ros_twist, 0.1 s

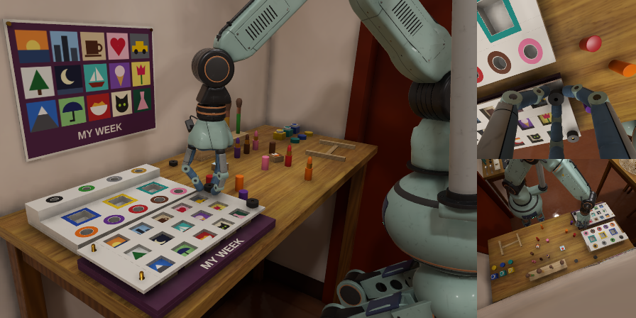R 349 376 55, 0 1 -100, -77 -64 -1, 24, tips 0 -20 146, 17 10 147, -17 10 147. Base. Camera -96 951 370, 51 -79 -33, -83 -55 4

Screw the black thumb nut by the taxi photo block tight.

twist: {linear: {x: 0.005, y: -0.001, z: 0.001}, angular: {x: 0.00, y: 0.00, z: -2.00}}
gripper: {position: 0.007}
thumb: {thumb_x: 0.000, thumb_y: 0.009, thumb_z: 0.000}
index: {index_x: -0.013, index_y: -0.005, index_z: 0.000}
middle: {middle_x: -0.019, middle_y: 0.013, middle_z: -0.003}
cmd_vel: {linear: {x: 0.000, y: 0.000}, angular: {z: 0.00}}
